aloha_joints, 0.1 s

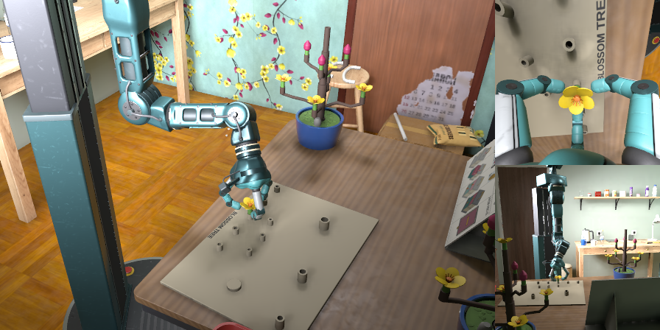R joints 23 -7 106 -32 -74 -125, 336 -166 32, 1 0 -100, -26 97 0, 45, tips 0 -30 137, 27 16 137, -27 15 137. Torso joints 725. Base. Camera 248 -1156 824, 7 83 -55, 100 -8 0
[0.394, -0.125, 1.852, -0.555, -1.298, -2.187, 0.30, 0.000, -0.030, 0.137, 0.027, 0.016, 0.137, -0.027, 0.015, 0.137, 0.725, 0.000, 0.000, 0.000]

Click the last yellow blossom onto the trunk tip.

[0.394, -0.125, 1.833, -0.559, -1.280, -2.175, 0.26, 0.000, -0.029, 0.137, 0.022, 0.013, 0.137, -0.022, 0.012, 0.137, 0.725, 0.000, 0.000, 0.000]
